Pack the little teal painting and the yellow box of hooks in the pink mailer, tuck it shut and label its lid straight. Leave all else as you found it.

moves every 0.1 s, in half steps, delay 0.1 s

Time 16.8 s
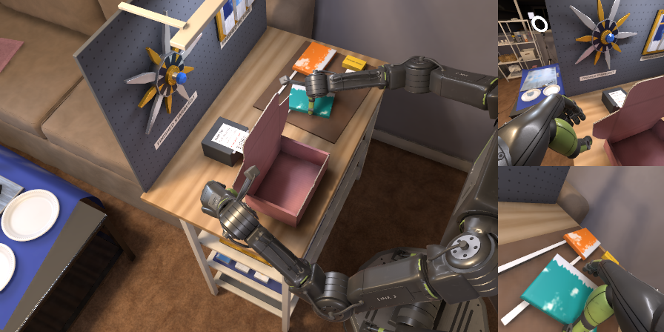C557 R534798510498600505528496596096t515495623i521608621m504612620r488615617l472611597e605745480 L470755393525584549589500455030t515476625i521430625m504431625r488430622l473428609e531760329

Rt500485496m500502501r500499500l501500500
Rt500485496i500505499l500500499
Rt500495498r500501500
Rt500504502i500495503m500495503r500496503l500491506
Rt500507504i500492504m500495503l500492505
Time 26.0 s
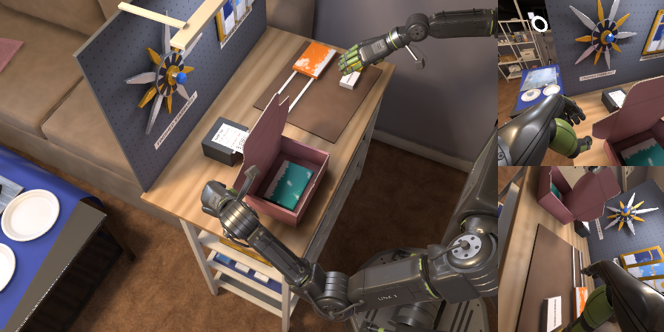C557 R573774526470588537411489455096t515486622i520604625m504609624r487609620l472605602e677718497 L470754393525584548589500455030t515476625i521430625m504431625r488430622l473428609e531760329

R527522569516464502500
R523526570517462504500
R522532574519458504500l499502498
R522536576521456506500
R519532562519462504500
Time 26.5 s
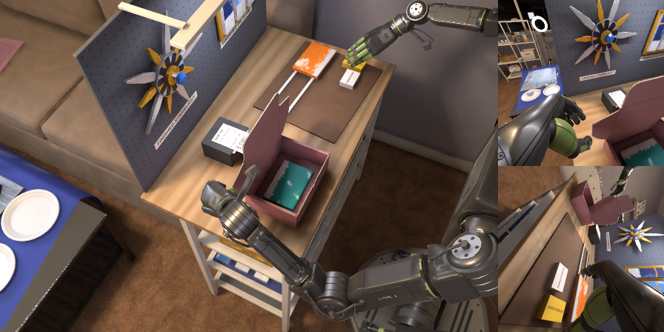C557 R578782546452580537434495425096t515486622i520604625m504609624r487609620l473603603e668726499 L470754393525584548589500455030t515476625i521430625m504431625r488430622l473428609e531760329

R513522545514474503500
R508508523508486501500
R505500506l500503498
hold
hold
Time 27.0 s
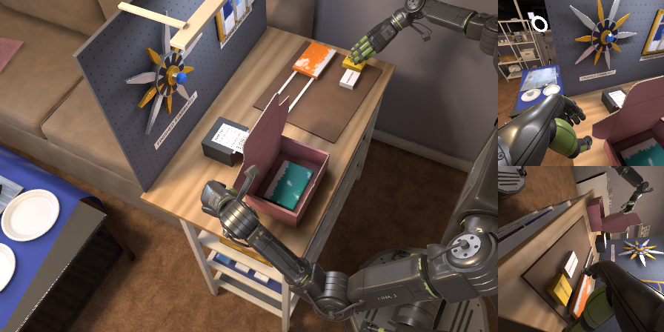C557 R580785553446577535444499417096t515486622i520604625m504609624r487609620l473603603e660729500 L470754393525584549589500455030t515476625i521430625m504431625r488430622l473428609e531760329

hold
hold
hold
R500496496
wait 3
R500498496502512500500t500504502i501496501m500495502r500495501l499497502
